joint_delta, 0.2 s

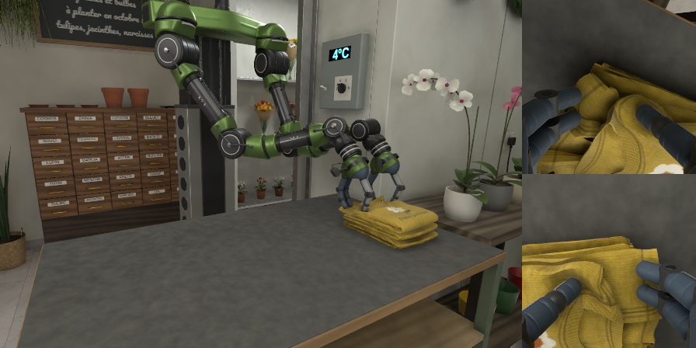R joints -31 30 75 -26 -69 -138, 655 62 870, 8 4 -100, -98 16 -7, 48, tips 0 -33 146, 12 32 146, -12 32 146. L joints -3 21 90 -3 -67 -170, 673 188 870, 7 -6 -100, 99 10 7, 48, tips 0 33 146, 12 -32 146, -12 -32 147. Torso joints 596. Base. Camera 1162 -742 1166, -75 63 -22, 64 77 1

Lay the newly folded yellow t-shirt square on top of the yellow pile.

R501504483500508504501t500500500i500500500m500500500 L499501488497510502500t500500500i500500500m500500500 B500500500
